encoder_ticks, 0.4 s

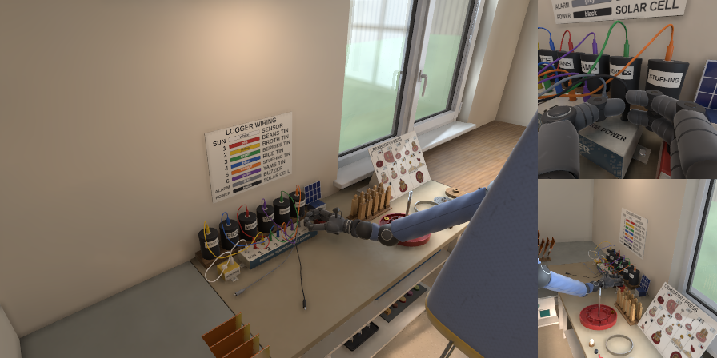R joints 36 38 -80 78 31 3 147, 920 -138 72, 86 50 -7, 51 -86 -1, 2, tips 0 -15 160, 15 7 161, -15 12 161. Torso joints 908. Base. Camera -91 650 937, 76 -45 -46, -52 -85 -3
2457,2480,1137,2935,2405,2080,3720,2,0,-15,160,15,7,161,-15,12,161,908,0,0,2048

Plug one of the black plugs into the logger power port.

2457,2480,1136,2935,2396,2072,3721,0,0,5,146,15,-9,151,-15,-5,151,907,0,0,2048
